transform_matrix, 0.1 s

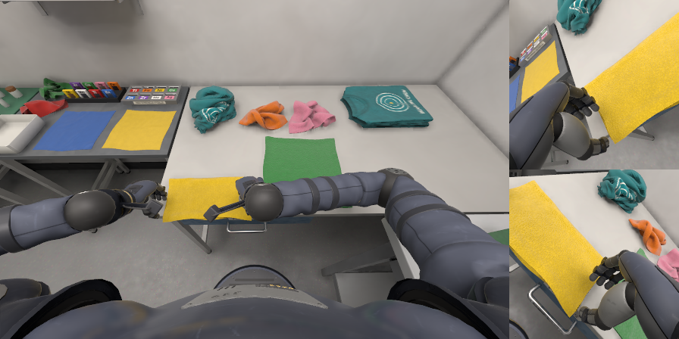R 355 26 899, -5 -1 -100, 95 29 -5, 43, tips 15 18 124, 21 76 125, 4 76 125, -12 76 122, -27 79 109. L 346 288 897, -6 0 -100, -100 -1 6, 43, tips 15 -18 125, 21 -76 125, 4 -76 125, -12 -76 122, -28 -78 109. Base. Head 0 56. Camera 122 0 1427, 56 0 -83, 0 -100 0
right matrix: -0.295 0.955 -0.046 0.355 0.956 0.295 -0.006 0.026 0.008 -0.046 -0.999 0.899; gripper: 0.043; thumb: 0.015 0.018 0.124; index: 0.021 0.076 0.125; middle: 0.004 0.076 0.125; ring: -0.012 0.076 0.122; little: -0.027 0.079 0.109
left matrix: 0.006 -0.998 -0.059 0.346 -1.000 -0.006 0.001 0.288 -0.002 0.059 -0.998 0.897; gripper: 0.043; thumb: 0.015 -0.018 0.125; index: 0.021 -0.076 0.125; middle: 0.004 -0.076 0.125; ring: -0.012 -0.076 0.122; little: -0.028 -0.078 0.109
base: 0.000 0.000 0.000
head: -0.001 0.976

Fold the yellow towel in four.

right matrix: -0.295 0.954 -0.046 0.355 0.956 0.295 -0.006 0.026 0.008 -0.046 -0.999 0.900; index: 0.021 0.075 0.125; little: -0.027 0.078 0.109
left matrix: 0.006 -0.998 -0.059 0.346 -1.000 -0.006 0.001 0.289 -0.002 0.059 -0.998 0.897; index: 0.021 -0.075 0.125; middle: 0.004 -0.075 0.125
